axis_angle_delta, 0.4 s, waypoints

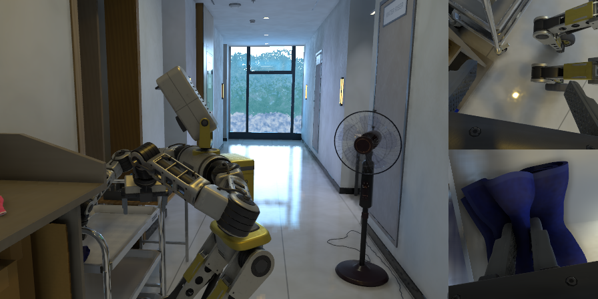R 526 -258 682, 30 -14 -95, -42 -91 0, 17. L 308 191 973, -7 -54 -84, -99 14 -1, 99. Base. Camera 513 1248 1312, -40 -91 -15, -92 40 0

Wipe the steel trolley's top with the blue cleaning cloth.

right position: -2.9 2.6 -0.5; rotation: 0.48 0.79 0.37 3.6; gripper: 1.0
left position: 0.1 0.0 0.0
base: 0.0 0.0 0.0
